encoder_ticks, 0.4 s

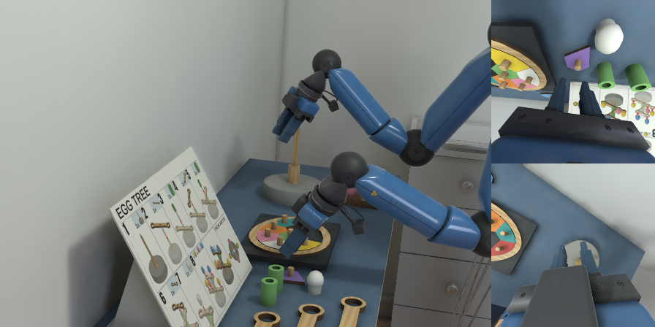R joints -4 26 109 0 -107 -39, 627 -177 204, 47 4 -88, 61 -73 30, 28. L joints 13 -1 120 11 -90 -20, 507 269 72, 49 -9 -87, 17 98 0, 28. Torso joints 606. Base. Camera 264 1714 686, 23 -93 -28, -97 -25 5
2004,2348,3288,2051,827,1601,28,2195,2032,3413,2177,1018,1821,28,606,0,0,2048

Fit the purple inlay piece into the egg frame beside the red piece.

2004,2348,3288,2051,827,1601,28,2205,2018,3388,2182,1056,1800,28,606,0,0,2048
